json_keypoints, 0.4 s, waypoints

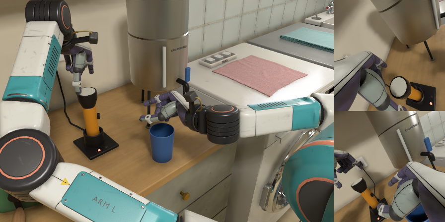R 485 369 169, 6 93 -36, 99 -2 11, 26, tips 15 17 122, 15 78 123, 7 37 87, -8 31 78, -18 32 70. L 544 542 224, -1 0 -100, -100 0 1, 66, tips 15 9 122, 16 -103 119, 6 -40 94, -10 -34 84, -20 -34 78. Camera -166 275 581, 84 5 -53, 6 -100 0
{"right": {"points": [478.2, 257.3, 212.0, 462.5, 369.6, 166.6, 507.9, 368.7, 171.6], "thumb": [15.3, 16.6, 122.0], "index": [14.7, 78.1, 123.0], "middle": [6.6, 36.6, 87.2], "ring": [-8.5, 31.2, 78.1], "little": [-18.2, 32.0, 70.4]}, "left": {"points": [545.2, 542.0, 343.8, 501.1, 541.8, 224.2, 587.0, 541.4, 223.4], "thumb": [14.6, 9.4, 121.6], "index": [15.7, -103.3, 118.6], "middle": [5.5, -39.7, 93.7], "ring": [-9.5, -33.8, 84.1], "little": [-20.5, -34.0, 78.4]}}

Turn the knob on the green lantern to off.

{"right": {"points": [479.3, 245.4, 212.4, 463.6, 357.7, 166.9, 509.0, 356.8, 171.9], "thumb": [15.3, 16.7, 122.0], "index": [14.6, 77.9, 123.0], "middle": [6.8, 36.2, 86.9], "ring": [-8.6, 31.2, 77.5], "little": [-17.6, 32.2, 70.6]}, "left": {"points": [540.4, 540.9, 347.4, 496.7, 543.8, 229.5, 571.8, 542.8, 225.7], "thumb": [15.0, 0.8, 121.6], "index": [15.2, -97.4, 120.0], "middle": [6.6, -36.6, 87.0], "ring": [-8.7, -31.4, 78.5], "little": [-18.1, -32.2, 71.2]}}
